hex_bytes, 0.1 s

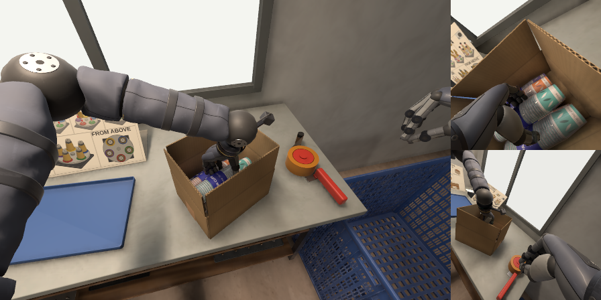R 369 282 315, -32 94 7, -58 -26 77, 0, tips 15 41 124, 21 51 126, 4 49 125, -12 51 122, -28 53 109. L 6 488 376, 15 97 -19, 61 -25 -75, 71, tips 15 -4 125, 21 -90 125, 4 -90 125, -13 -89 121, -28 -89 109. Base. Head 4 46. Camera 1390, 0 72 70, 100 0 0

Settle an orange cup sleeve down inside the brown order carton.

800800800800800800FF58008008008008008008008008008008008008008008007F47DF7E58008008003A27FF7F47FD800800800800800800800800800800800800800800800800800
